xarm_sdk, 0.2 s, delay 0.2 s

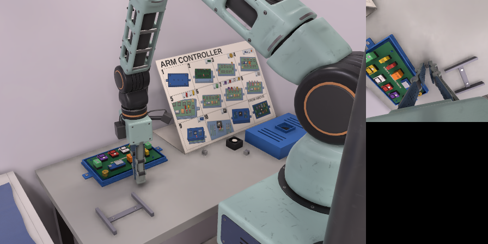R 527 64 27, 1 0 -100, -98 21 -1, 13. Base. Camera -210 449 598, 72 -52 -45, -59 -81 -1
arm.set_servo_cartesian([526.6, 64.3, 26.5, -179.5, 0.1, -102.3])
arm.set_gripper_position(78)
base.move(0.0, 0.0, 0.0)

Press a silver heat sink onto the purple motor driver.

arm.set_servo_cartesian([539.1, 67.3, 70.8, -179.4, 0.1, -101.3])
arm.set_gripper_position(0)
